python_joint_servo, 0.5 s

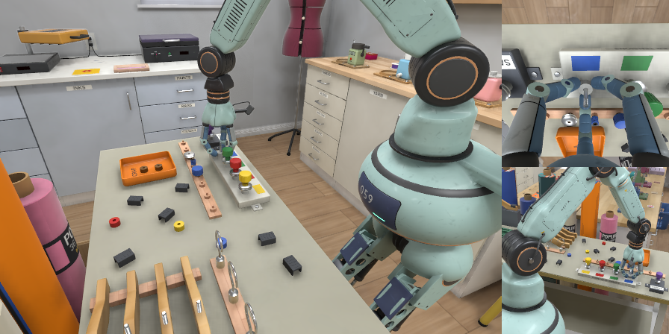R joints 33 35 105 8 33 -106, 389 -273 33, 1 0 -100, 40 91 0, 18, tips 0 -17 146, 16 9 146, -15 8 146. Torso joints 271. Base. Camera 507 478 412, -23 -84 -50, -96 26 1
arm.servo_j([0.584, 0.602, 1.840, 0.147, 0.581, -1.856])
arm.gripper.move(0.018)
arm.move_thumb(0.000, -0.017, 0.146)
arm.move_index(0.016, 0.009, 0.146)
arm.move_middle(-0.015, 0.008, 0.146)
torso.move(0.271)
base.move(0.000, 0.000, 0.000)

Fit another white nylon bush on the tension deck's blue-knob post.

arm.servo_j([0.586, 0.579, 1.842, 0.143, 0.602, -1.852])
arm.gripper.move(0.026)
arm.move_thumb(0.000, -0.022, 0.145)
arm.move_index(0.020, 0.012, 0.145)
arm.move_middle(-0.020, 0.011, 0.146)
